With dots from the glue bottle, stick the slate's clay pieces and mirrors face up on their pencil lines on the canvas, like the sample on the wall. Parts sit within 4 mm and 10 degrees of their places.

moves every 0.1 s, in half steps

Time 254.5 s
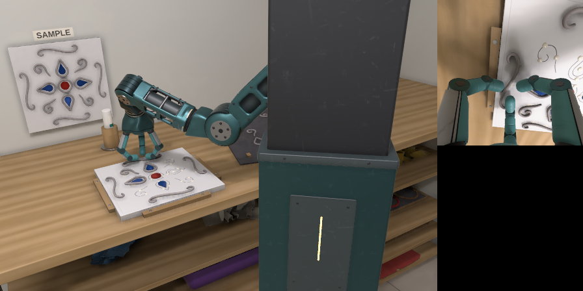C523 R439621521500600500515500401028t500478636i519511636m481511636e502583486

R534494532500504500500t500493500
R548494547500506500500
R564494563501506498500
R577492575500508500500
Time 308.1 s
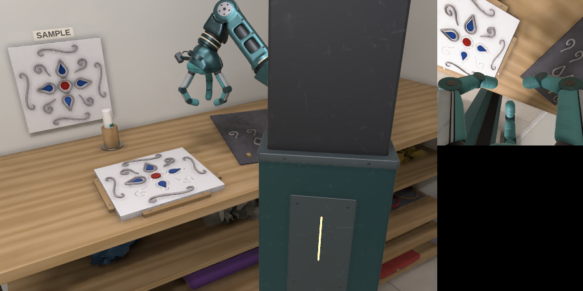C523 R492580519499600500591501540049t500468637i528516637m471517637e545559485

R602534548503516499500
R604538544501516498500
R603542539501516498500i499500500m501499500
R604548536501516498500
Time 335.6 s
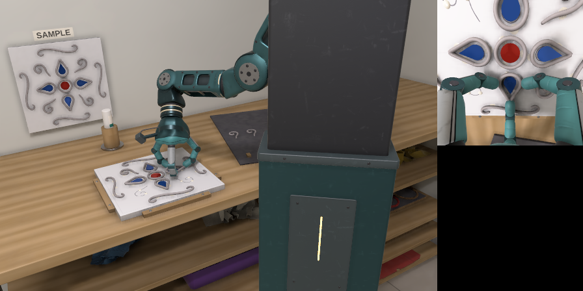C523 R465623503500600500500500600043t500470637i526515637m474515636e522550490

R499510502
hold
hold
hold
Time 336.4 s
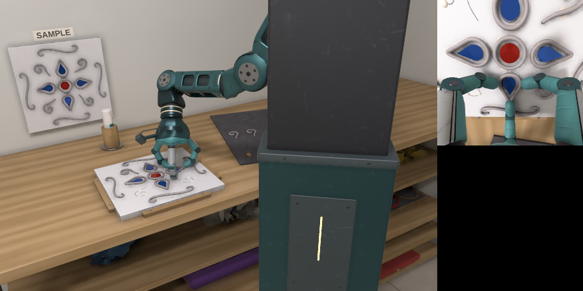C523 R465624504500600500500500600043t500470637i526515636m474515636e522550490

hold
hold
hold
R500498500
R498496499
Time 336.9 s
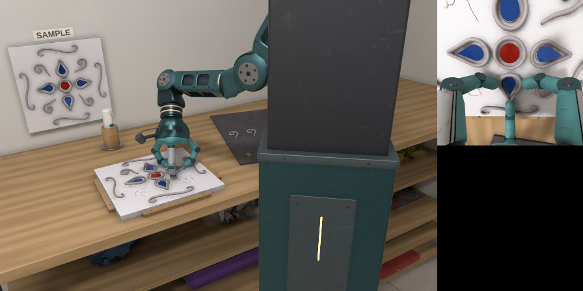C523 R465623504500600500500500600043t500470637i526515636m474515636e522550490

R499498497
R499502497
R499506497
R498506499
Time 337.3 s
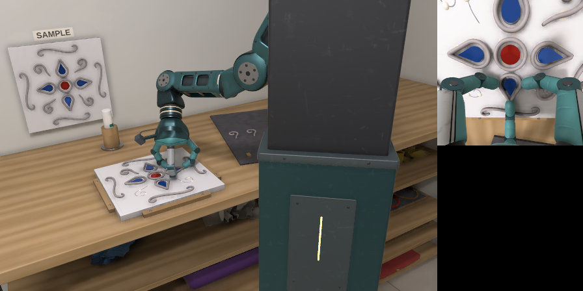C523 R465624503500600500500500600043t500470637i526515636m474515636e521550490

R499504502
hold
hold
R499500502
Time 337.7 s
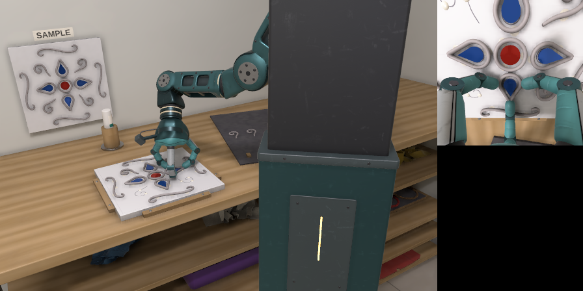C523 R465624503499600500500500600043t500470637i526515636m474515636e521550490

R500498500
hold
hold
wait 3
Rt500502499i498499499m502499499
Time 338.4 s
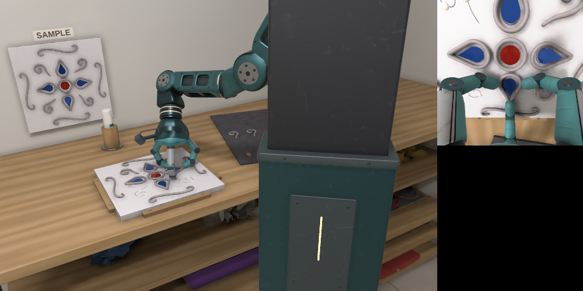C523 R465624503500600500500500600043t500470636i526515636m474515636e521550490

Rt500500501i499500500m501500500
Rt500499500i501501500m499501500
Rt500498500i502501500m498501500
Rt500497500i502501501m497502501
Rt500497501i502501501m498501501
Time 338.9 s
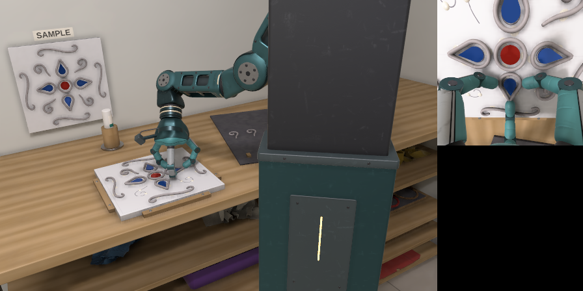C523 R465624503500600500500500600047t500468637i527516637m472516637e521550490

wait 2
R499500502i502501501
hold
R499492502i503502501
R500482500i503502502
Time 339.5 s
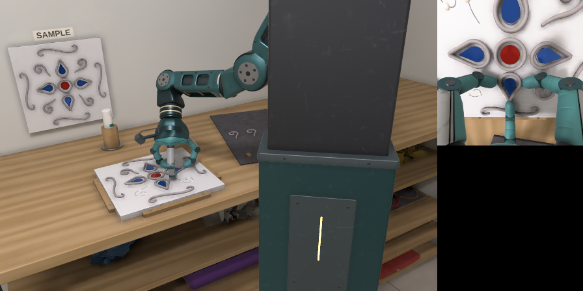C523 R465623503500600500500500600050t500466638i529517638m471517637e521550490

R502480501i501501501
Rt500501500i499500500
hold
R501500498
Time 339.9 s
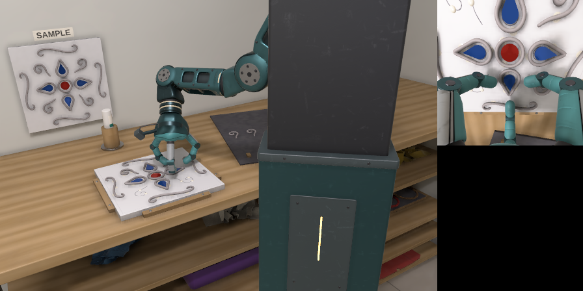C523 R465620503500600500500500600050t500467638i529517638m471517637e522551489

hold
R503500503t500505498i495497498m504497499
R510498514500504500500
R521496528500510500500
R533496542500518500500t500501500
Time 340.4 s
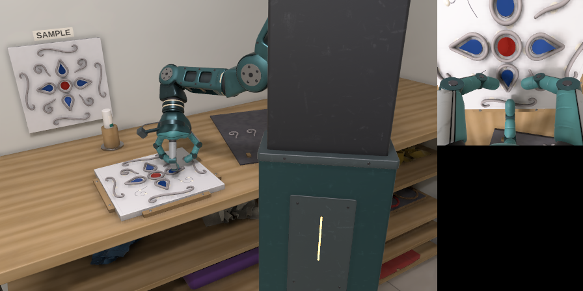C523 R467620506500600500504500600041t500471636i525514636m475515637e524551490

R546494559500526500500
R560494574500532500500t500501500
R569496587500536500500t500501500
R574498591500540500500
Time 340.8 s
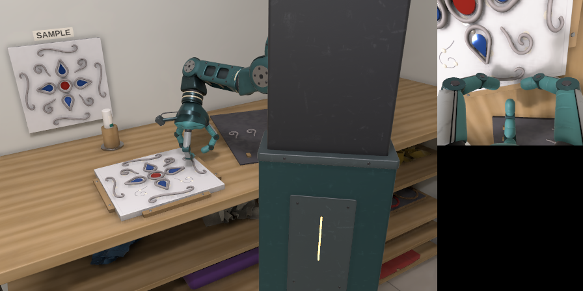C523 R480619522499600500527501596040t500472636i525514636m475514637e532554494

R573498593501540498500
R573500593501540498500
R573500593501540498500
R572500595501540498500
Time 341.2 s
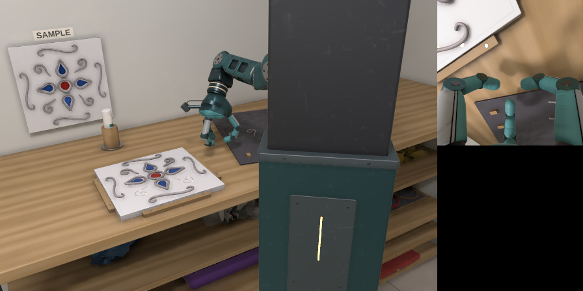C523 R496619542500600499555501584040t500472636i525514636m475514636e539553501

R572500595503538499500
R573500593502538501500
R574500591500536500500
R570500588501532498500
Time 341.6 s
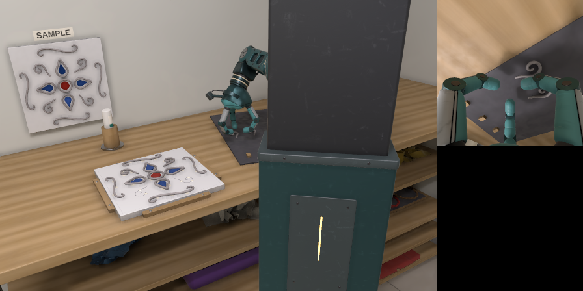C523 R512619562499600499576501565040t500472636i525514636m475514636e545549512

R559504578503526499500
R546510559503520499500
R530514537501514498500
R513516517
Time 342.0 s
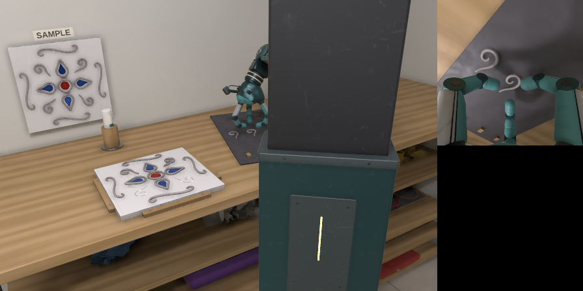C523 R523621575500600499586500552040t500472636i525514636m475514636e549542523

R504512506
hold
hold
R498500499
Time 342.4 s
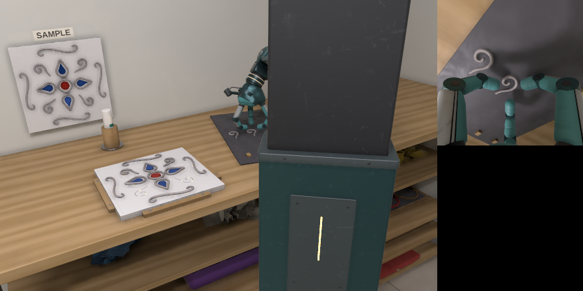C523 R524622576500600500586500551040t500472636i525514636m475514636e549540525

hold
R500506500
R500516500
R500520500
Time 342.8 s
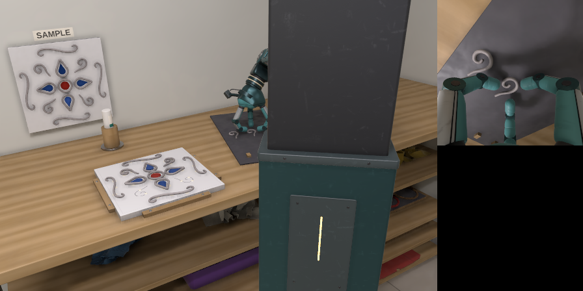C523 R524625576500600500586500551040t500472636i525514636m475514636e549539526

R499516497502498501500
R500508500
R500504500
hold
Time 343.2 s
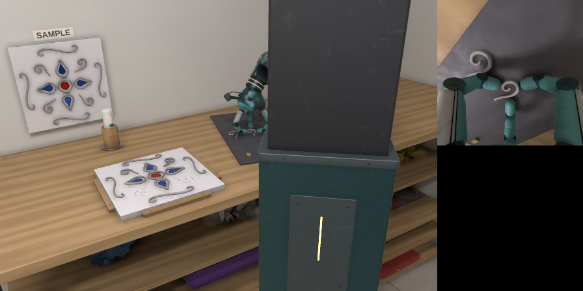C523 R523626576500600500585500552040t500472636i525514636m475514636e548538527

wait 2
Rt500504500i496498500m504497500
hold
Rt500504500i496498500m504497500
Rt500503500i496498500m504497500
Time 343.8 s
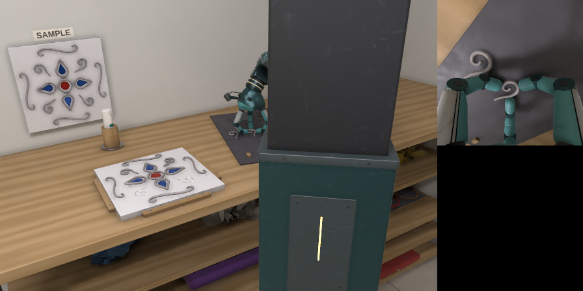C523 R523626576500600500585500552032t500476636i521512636m479512636e548538527

Rt500503500i496498500m504497500
Rt500503500i496498500m504497500
Rt500499499i498499499m502499499
Rt500501498i496497497m504498497
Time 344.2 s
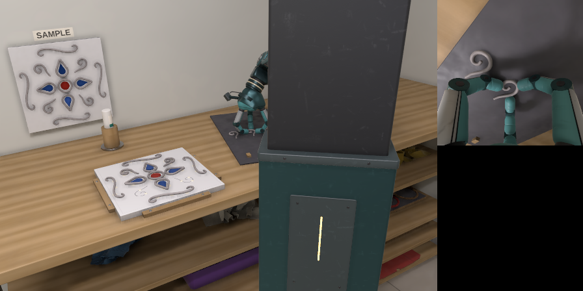C523 R523626576500600500585500552028t500478637i520511637m481511637e548538527

hold
hold
hold
R500492500
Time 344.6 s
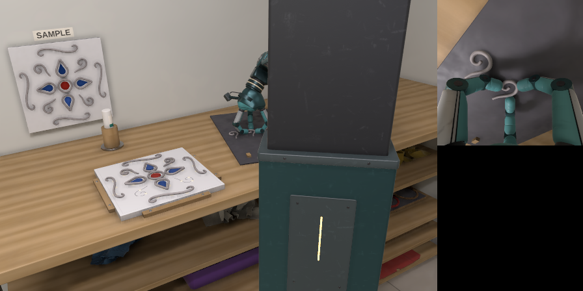C523 R523626576500600500585500552028t500477636i519511636m481511636e548538527

R498484499499498502500
R492470493499486502500
R483460482500470500500
R469466465510446501500
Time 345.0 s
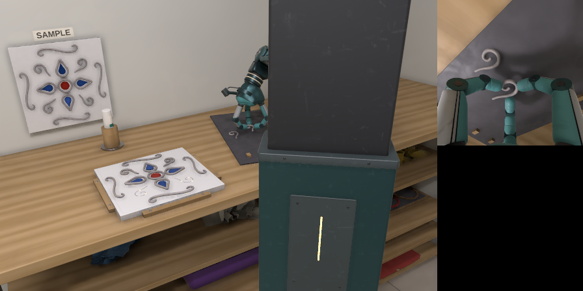C523 R522620574499600500579500561028t500477636i519511636m481511637e548541523

R457476450522426505500
R455482445534420507500
R457484444544420508500
R458486442547418505500
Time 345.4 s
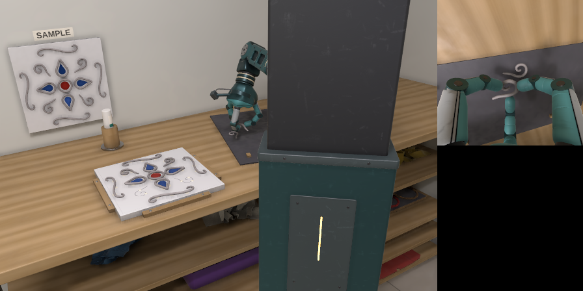C523 R512616564489597522533483593028t500477636i519511636m481511637e546552505

R458488440548416501500
R456488440544414493500
R456488435540412488500
R454490433533410481500
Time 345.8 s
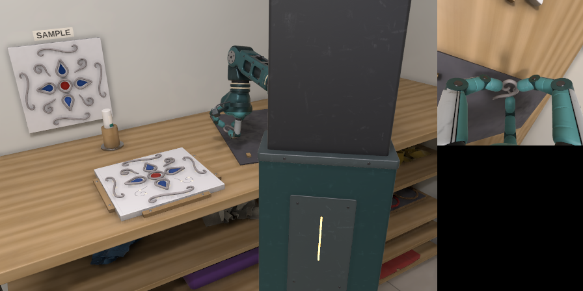C523 R502613551472587540471452583028t500477636i519511636m481511636e548559486

R456496433531410476500
R459502432524412470500
R461506431519412466500i497497498m503497498
R463508431515410465500i497497498m503497498
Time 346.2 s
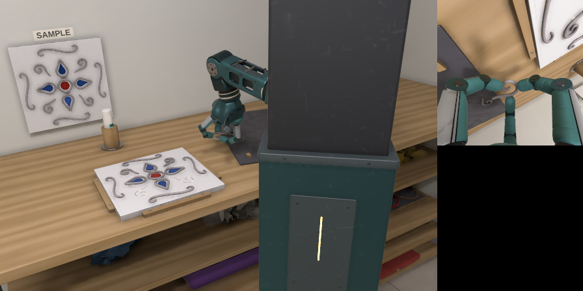C523 R492613535465587535419453535028t500477636i519511636m481511637e548560478

R463508431512410464500i497497498m503497498
R463508431507410460500i497496498m503497498
R467510433501412458500i497496498m503497498
R469510433496412459500i497496498m503497498
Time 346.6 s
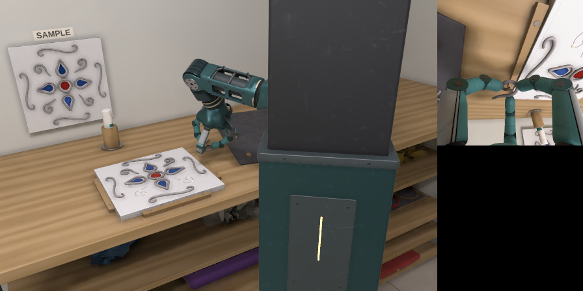C523 R485615520474595518407480470028t500477636i519511636m481511637e543560476

R470512436492412460500t500502499i497496497m503497498
R471512434491410462500i497496497m503497498
R474510431490410467500i497496497m503497498
R477506427494410479500i497496498m503497498
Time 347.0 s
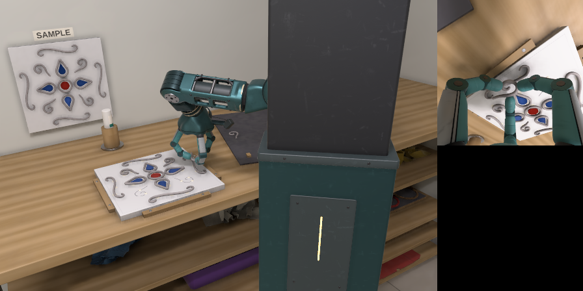C523 R479618505496600501443499418028t500477636i519511636m481511637e536558475

R479504428499410491500i497496498m503497498
R484508438501422498500i497496498m503497498
R489512450500438500500i497496498m503497498
R494514467497460501500i497496498m503497498
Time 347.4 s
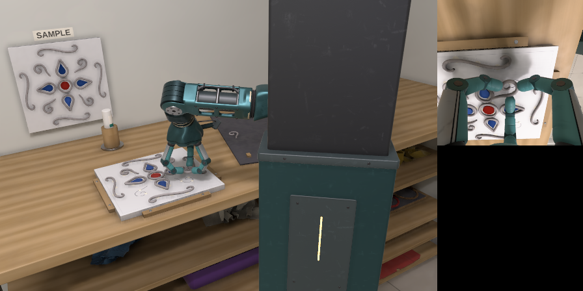C523 R475619491501600501498501400028t500477636i519511636m481511637e540559470

R495516482497478501500i497496498m503497498
R498512493499490502500i497496498m503497498
Ri497496498m502497498
Ri497496498m502497498
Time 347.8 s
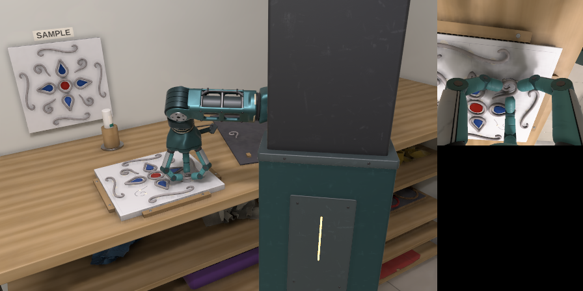C523 R474622489500600500509500400028t500477636i519511636m481511637e542560470

Ri497496498m502497498
R500500500i497496498m502497498
R498506499i497496498m502497498
R498512499i497496498m502497498
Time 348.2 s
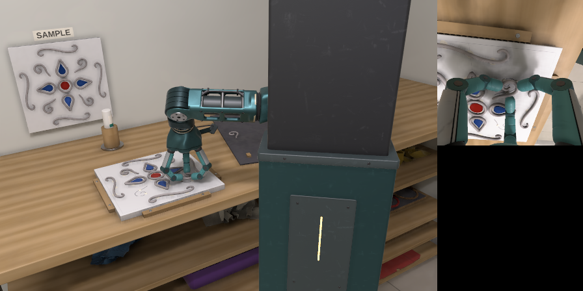C523 R474622489500600500508500400028t500477636i519511636m481511636e542560470

R498512499i497496497m502497498
R500510500t500503499i497496497m502497498
R501506498i497496497m502497498
Ri497496498m502496498
